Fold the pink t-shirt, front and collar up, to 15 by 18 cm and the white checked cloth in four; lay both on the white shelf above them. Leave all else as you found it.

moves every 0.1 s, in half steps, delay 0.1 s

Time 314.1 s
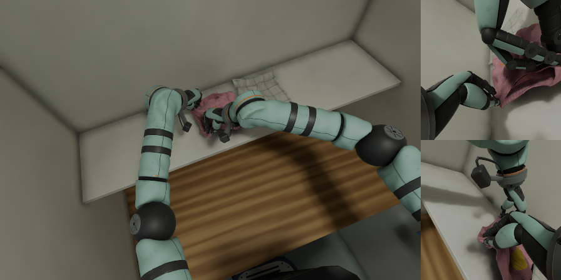C558 R485643349478597494435490575000t510537604i518545606m504551604e580615312 L469643374484595526438511422000t514467605i518454605m503460606e456620275

R516460498506496499500 L503462488501490494500
R516464498 L503462488501490492500
R517466496504498498500 L503466486501492494500
R513474495504496498500 L503474488502494496500
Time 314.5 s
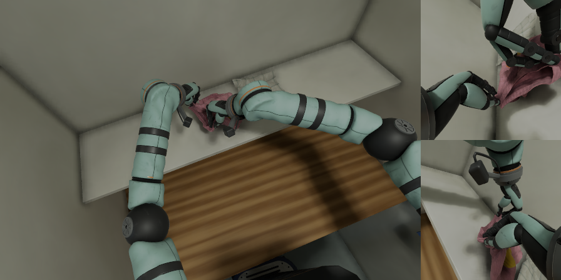C558 R487636349479598496433488574000t510537604i518545606m504551604e583611313 L469636372487596526444514419000t514467605i518454605m503460606e453618273

R510482497502498498500 L503482492502496498500
L502490496500498498500
hold
hold
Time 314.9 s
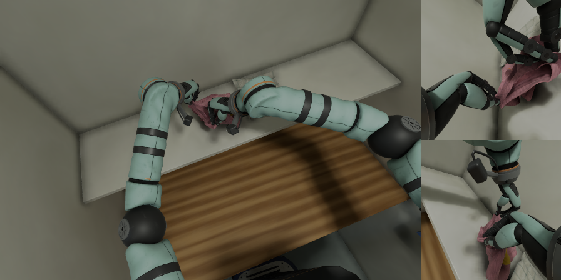C558 R489634349480598497433488573000t510537604i518545606m504551604e584610314 L469634371488596526446516418000t514467605i518454605m503460606e452618273

L502496496
R502496496
R503496494
R503496494
R502496496
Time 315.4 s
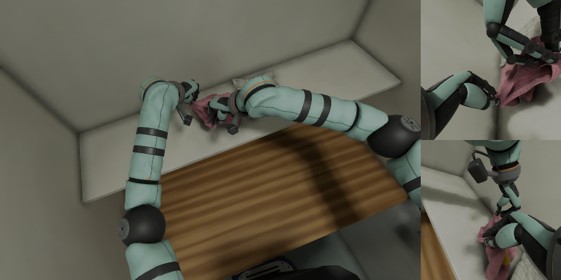C558 R489634349480598497433488573000t510537604i518545606m504551604e584610314 L469634371488596526446516418000t514467605i518454605m503460606e452618273

hold
hold
R504488496502498500500 L503488492500496498500
R511476495504496500500 L501476486500492496500
R517462494506496501500 L500462478501488494500
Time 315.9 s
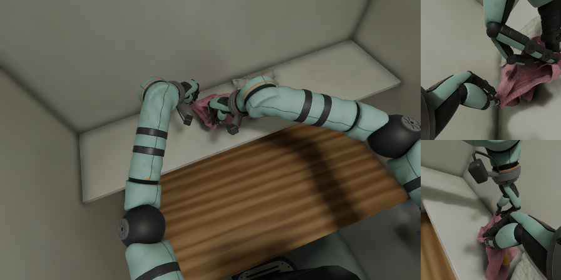C558 R489633349480598498432488572000t510537604i518545606m504551604e585609314 L469633371488596526448516416000t514467605i518454605m503460606e450618272

R523452492506494501500 L503450470501484492500
R523448490506492499500 L506450466501482492500
R525450491508494499500 L506452466501482490500
R525456489508494501500 L506456466501482490500
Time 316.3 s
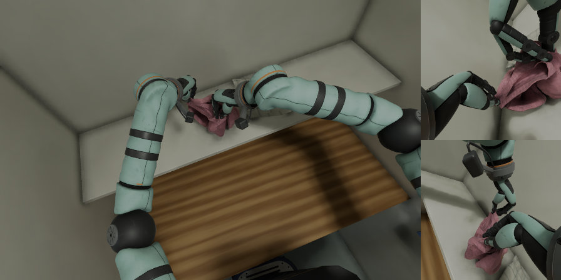C558 R494622347480598503428484568000t509538604i518544606m504552604e589604315 L470622364491596525461520410000t514466605i518454605m503460606e445616269

R523460488508492501500 L507460467501482490500
R523464488508492499500 L511464467501482490500
R523468488506494499500t510531481 L512468465501482492500
R526472487506494501500i498482489 L516472461501482494500
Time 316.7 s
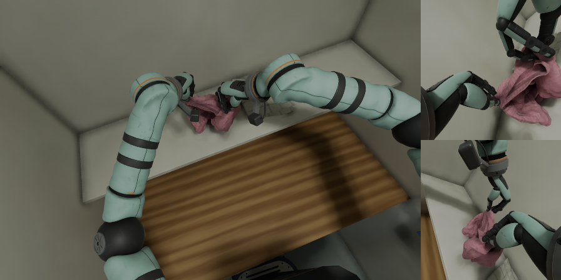C558 R498615346480598507425480563000t507541602i517536603m504554604e594601315 L471615358495597525474523406000t514466605i519454605m503460606e441614266

R526476485506494501500 L518474460503482494500
R528478483504494500500 L520476458503484494500
R528476483504494500500m500488496 L521478456501484494500
R528478481504494500500 L523478454501484494500
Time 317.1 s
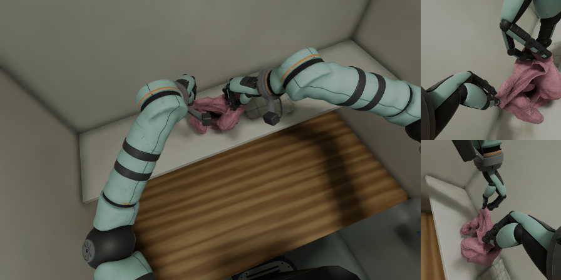C558 R504609342479597510422477558000t507542602i517536603m504555605e601599315 L476610348495596527490526404000t513466605i519454605m503460606e437612264

R528480479504494500500 L523478452500484496500
R528482479504494500500 L525482452500482496500
R527484477504494500500 L525484450501482494500
R525486474504494500500t510529482 L523486450501484494500
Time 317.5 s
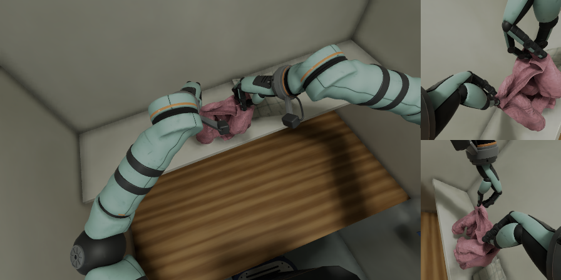C558 R510606339478597512420475554000t507542602i517536603m503555605e607598314 L480606339495596527502527404000t513466605i519454605m503460606e435608262

R523490474504494500500 L523488452500484496500
R521496472502494500500 L523494452498484496500
R519498472502496500500 L523498452498486496500
R517502472500496500500 L523502454500488498500
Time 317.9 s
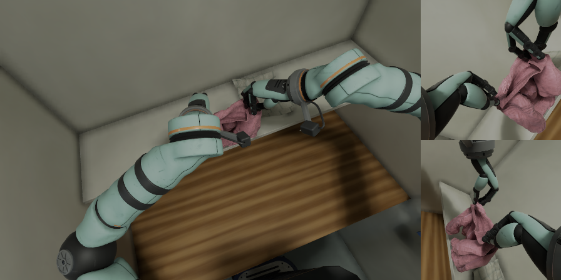C558 R514605333477596514418473550000t507542602i517536603m503555605e613598314 L485605328495596527515528405000t513466605i519454605m503460606e433602260

R517506470500494500500t510529482 L521506454500488500500
R517512468 L521510454498488500500
R517516468500496500500 L521514454498488500500
R517518470498494500500 L521518456498490500500
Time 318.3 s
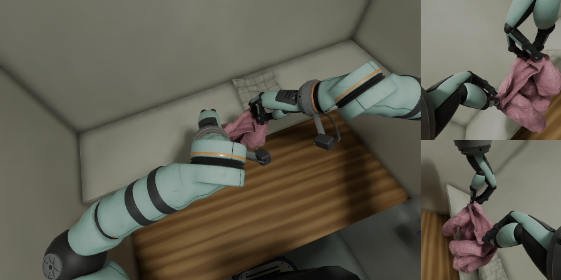C558 R518608327476596514416472547000t507542602i517536603m503555605e618600313 L490608319493596527524528407000t513466605i519454605m503460606e433595258

R517520472498496500500 L518518460500490500500
R512516477500498500500 L513514469500492500500
R508510485500498500500 L508510479498496500500
L503504488498498500500
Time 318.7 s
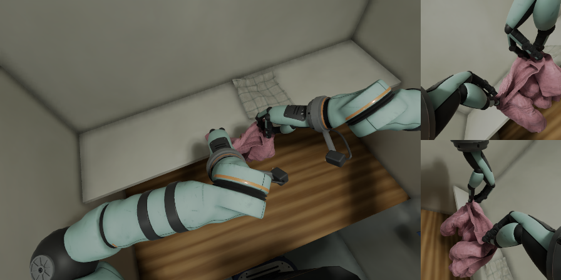C558 R521612321475596513415472544000t507542602i517536603m503555605e621602312 L493612311491596527530528409000t513466605i519454605m503460605e434590258

R500498496
hold
hold
hold
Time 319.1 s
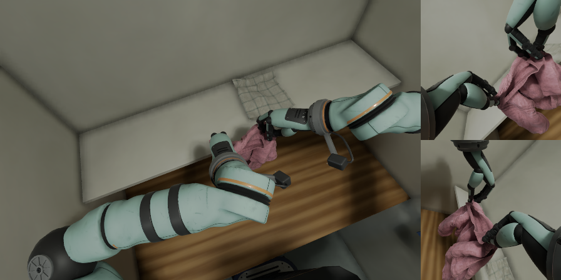C558 R521612321475596513415472544000t507542602i517536603m503555605e621602312 L493612311491596526531527409000t513466605i519454605m503460605e434590258

hold
hold
hold
hold
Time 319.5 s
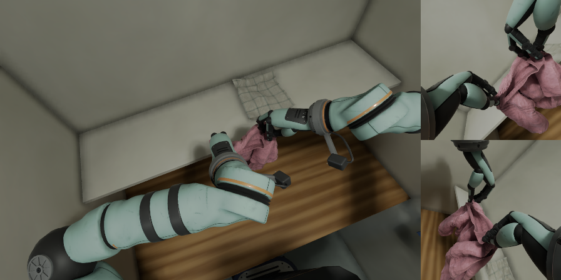C558 R521612321475596513415472544000t507542602i517536603m503555605e621602312 L493612311491596526531527409000t513466605i519454605m503460605e434590258

hold
hold
hold
hold
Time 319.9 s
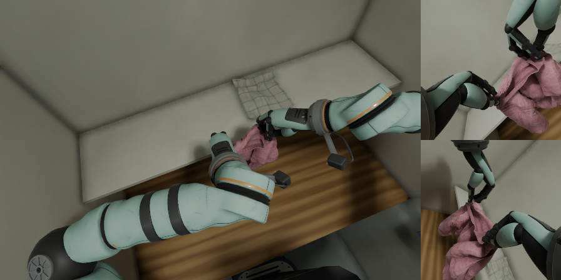C558 R521612321475596513415472544000t507542602i517536603m503555605e621602312 L493612311491596526531527409000t513466605i519454605m503460605e434590258

hold
hold
hold
hold
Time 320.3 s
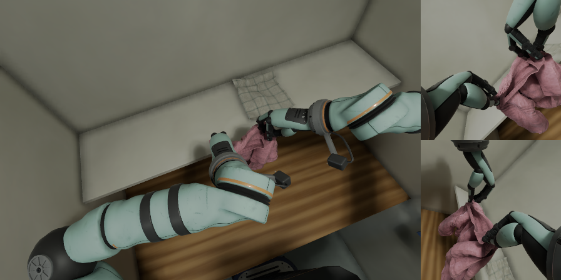C558 R521612321475596513415472544000t507542602i517536603m503555605e621602312 L493612311491596526531527409000t513466605i519454605m503460605e434590258

hold
hold
R505500490498500498500 L505500488498502500500
R508506479499500494500 L510506479496502498500e502504502
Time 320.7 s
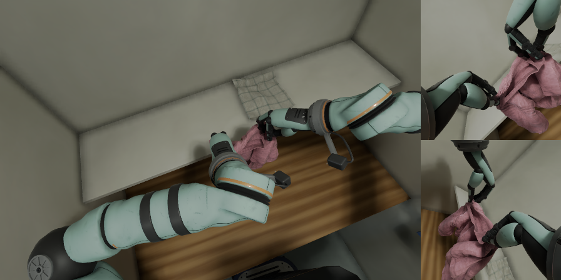C558 R521613320476596512414473544000t507542602i517536603m503555605e621602312 L494613310491596525530527408000t513466605i519454605m503460605e434590258

R513512467497500492500 L515512467492504497500
R518518460495500489500 L520518460490508497500
R518522460495502489500 L520522460488508497500
R516524461493502489500 L518526462488508495500
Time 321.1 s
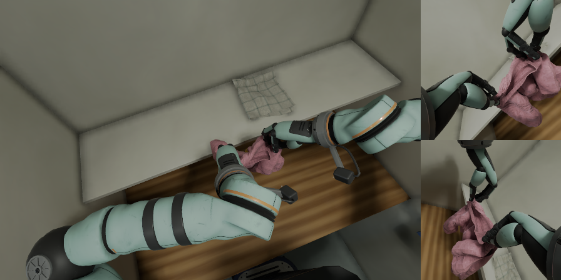C558 R525618312484598509413482546000t507542602i517536603m503555605e623599311 L498618301495598518526519405000t513466605i519454605m503460605e434589257

R516528465493500489500 L518528466488506495500
R515532469495500489500 L515532469488504497500
R515536471495500489500 L515534471490504499500e503518510
R513536475495500491500 L515536475490504497500
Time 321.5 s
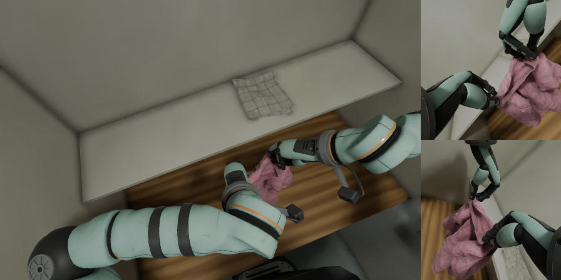C558 R528625306491599505412489546000t507542602i517536603m503555605e624599311 L501625295497599511523511403000t513466605i519454605m503460605e434591259

R510528481497500494500 L510526481492502497500
R507516489498500496500 L505516486
R503506494498500498500 L503506492498500500500
hold
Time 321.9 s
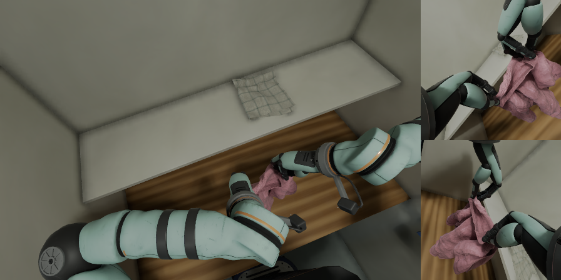C558 R530630303494600503412493546000t507542602i517536603m503555605e624600311 L503630293499600507522507403000t513466605i519454605m503460605e435593260

hold
hold
hold
L500498498
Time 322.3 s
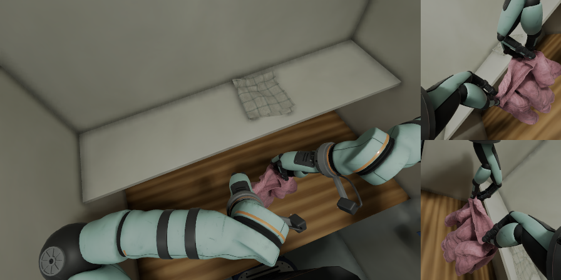C558 R530630303494600503412493546000t507542602i517536603m503555605e624600311 L503630293499600507522507403000t513466605i519454605m503460605e435593260

R500498498 L498498500
hold
hold
hold
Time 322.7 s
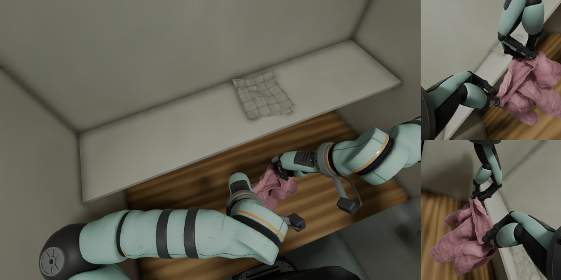C558 R530630303494600503412493546000t507542602i517536603m503555605e624600311 L503630293499600507522507403000t513466605i519454605m503460605e434594259

hold
R500500498 L500500496e498494496
R500510498e502500498 L500510496e497474488
R502526498e504502496 L500524496e500468482
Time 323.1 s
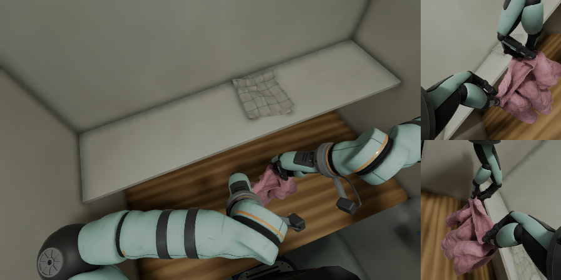C558 R530631303494600503412493546000t507542602i517536603m503555605e624600311 L503631293499600507522507403000t513466605i519454605m503460605e434591258

R502538498e504512496 L500536498e502480482
R500542498e502524498 L500542498e503500486
R500538498e500528500 L500538498e503510490
R500534498e500528500 L500536498e503514492
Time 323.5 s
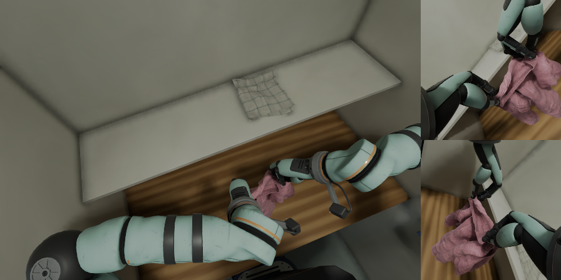C558 R530641303494600503412493546000t507542602i517536603m503555605e625605311 L503641293499600507522507403000t513466605i519454605m503460605e435590256

R500536498e500530502 L500536498e503516494
R500536498e500530502 L500534496e503518494
R500536498e500530502 L500536496e503520494
R502538496e500532502 L500538496e502522496
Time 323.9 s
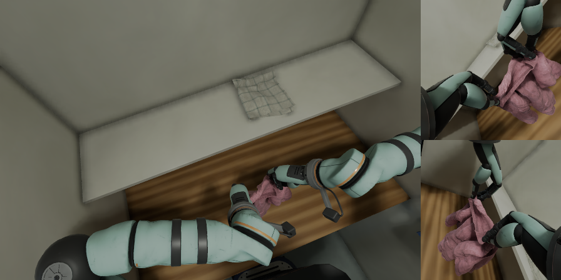C558 R530652304494600503412493546000t507542602i517536603m503555605e625612311 L503652293499600507522507403000t513466605i519454605m503460605e436594255

R502538498e500532504 L500536498e504520496
R500528498e500526502 L500528498e505514492
R500516496e500516500 L500516496e505504488
Re500502498 Le503494490
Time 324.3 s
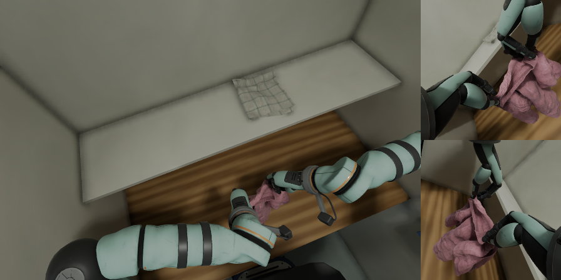C558 R530658304494600503412493546000t507542602i517536603m503555605e625618311 L503658293499600507522507403000t513466605i519454605m503460605e437596253

hold
hold
hold
hold
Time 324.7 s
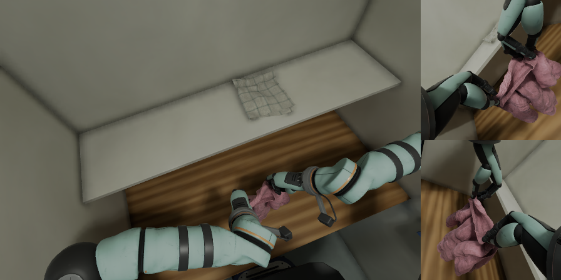C558 R530657303494600503412493546000t507542602i517536603m503555605e625617311 L503657293499600507522507403000t513466605i519454605m503460605e438595252

hold
hold
hold
hold
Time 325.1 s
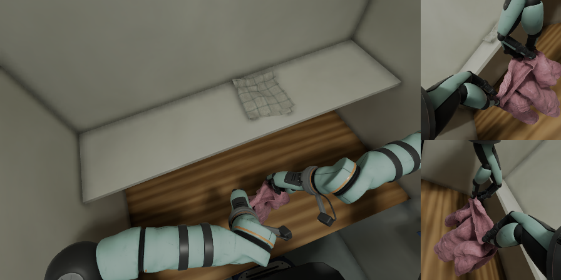C558 R530657303494600503412493546000t507542602i517536603m503555605e625617311 L503657293499600507522507403000t513466605i519454605m503460605e438595252

hold
hold
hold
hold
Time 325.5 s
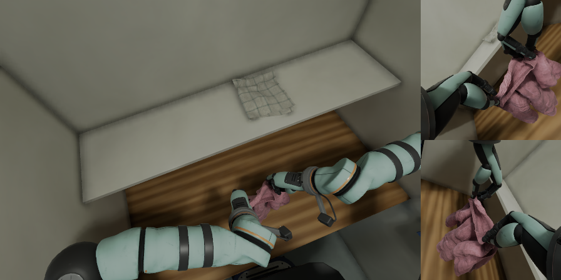C558 R530657303494600503412493546000t507542602i517536603m503555605e625617311 L503657293499600507522507403000t513466605i519454605m503460605e438595252

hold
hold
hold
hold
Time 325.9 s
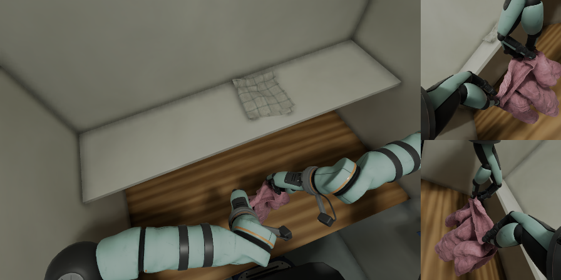C558 R530657303494600503412493546000t507542602i517536603m503555605e625617311 L503657293499600507522507403000t513466605i519454605m503460605e438595252

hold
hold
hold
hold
R502508498500500498500 L500508496498502500500
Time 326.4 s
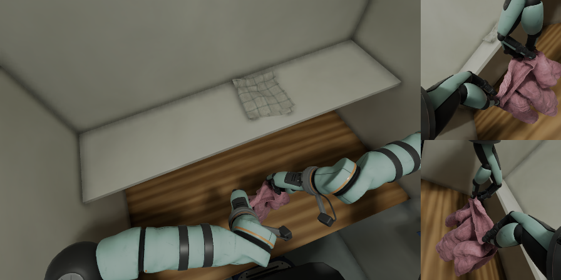C558 R530657303494600503412493546000t507542602i517536603m503555605e625617311 L503657293499600507522507403000t513466605i519454605m503460605e438595252

R502522498 L500522498
R500538500498500498500 L498538500498502500500
R498550504498500496500 L498550504496502500500
R497554506498500496500 L497554506496502500500
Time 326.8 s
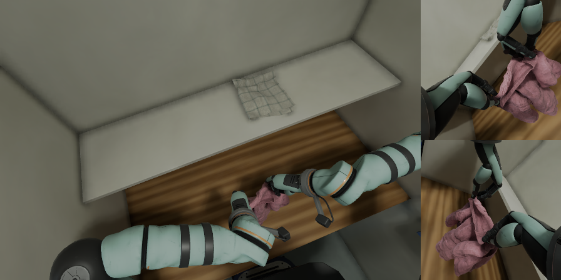C558 R530664304496600502411495546000t507542602i517536603m503555605e624622313 L503664293499600505521505402000t513466605i519454605m503460605e437601256

R497550508 L495552508498502500500
R497548514500502500500 L493548513500502500500
R494546519502504500500 L492546519
R491546527502506500500 L489544525502502500500
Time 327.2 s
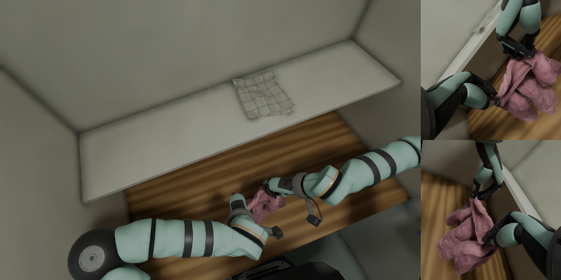C558 R529676307497600502412496547000t507542602i517536603m503555605e623630314 L501676297499600503520504402000t513466605i519454605m503460605e436610261

R489544533 L487544531
R486542537500504502500 L484544535
R486542537500506502500 L484544537
R486542537502506500500 L486542537502502500500
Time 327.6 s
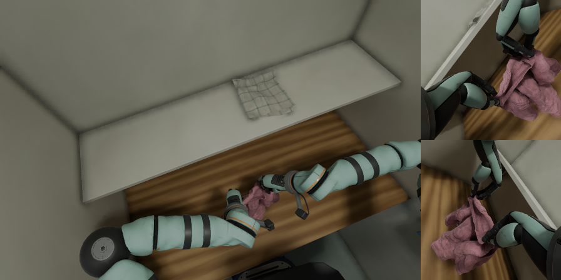C558 R526687315496600502414496550000t507542602i517536603m503555605e621639315 L499686304499600504519504402000t513466605i519454605m503460605e435620263

R486542535502504500500 L486542535
R489542533502504502500 L487542533504502500500
R489542531502504502500 L487542531
R489542533504504502500 L487542531502502500500
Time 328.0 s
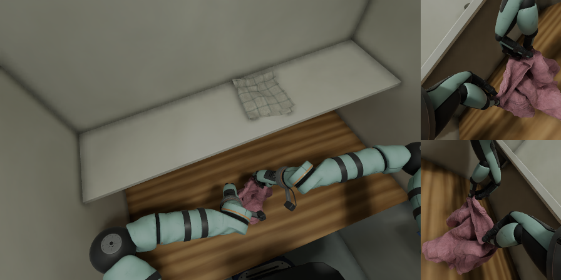C558 R523697323496600502415495553000t507542602i517536603m503555605e618647315 L496697312499600505517505402000t513466605i519454605m503460605e434629264

R488540535504504502500 L487542533502502500500
R489540533502504502500 L487542533504502500500
R489540533502504502500 L487542533
R488540535502504502500 L484540535502502500500
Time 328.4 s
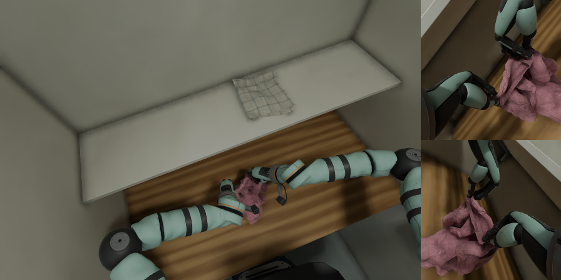C558 R520707330495600503417494555000t507542602i517536603m503555605e615654315 L493707320498600506516506402000t513466605i519454605m503460605e434637265

R488540537502504502500 L484540535504502500500
R488540535502506502500 L486540535504502500500e509526507
R488538535 L486538535
R488538537504504502500 L484538535504500500500
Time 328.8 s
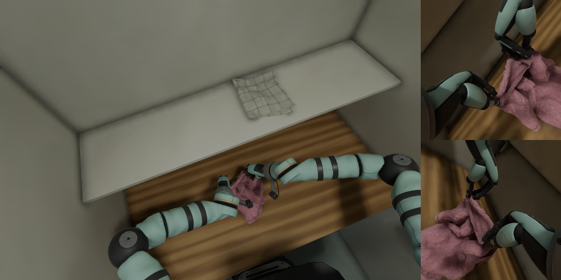C558 R517717338494600504418492557000t507542602i517536603m503555605e610660314 L490717328498600508515508401000t513466605i519454605m503460605e437643267

R488536539504506502500 L484538537
R486534539504506502500 L484536537504500500500
R486536539504506504500 L484536537506500501500
R488536539 L484536539
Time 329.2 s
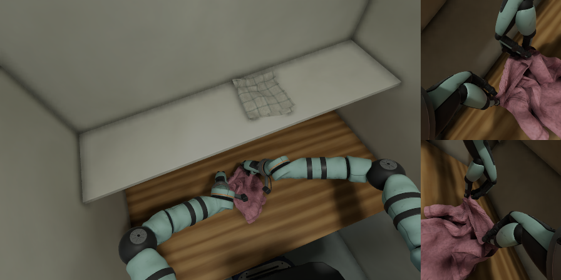C558 R514726347492600506420490560000t507542602i517536603m503555605e604665313 L487726336498600510515510402000t513466605i519454605m503460605e440650268

R488534541504504502500 L484536539504500500500
R485532543504506504500 L484534541506500501500e525524511
R486532541504506504500 L484532541
R488530541504506502500 L482532540504500500500
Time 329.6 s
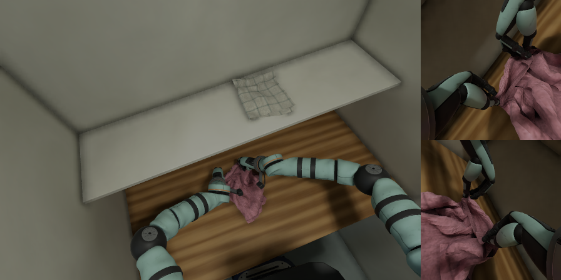C558 R510735356490599508423487562000t507542602i517536603m503555605e596669311 L483735346498599513515513402000t513466605i519454605m503460605e445656270

R485530543504506502500 L482532540506500501500
R485530543504504502500 L484528539506500501500
R486524539504504504500 L486526537504500500500
R491516529m501485494 L489518529504500500500
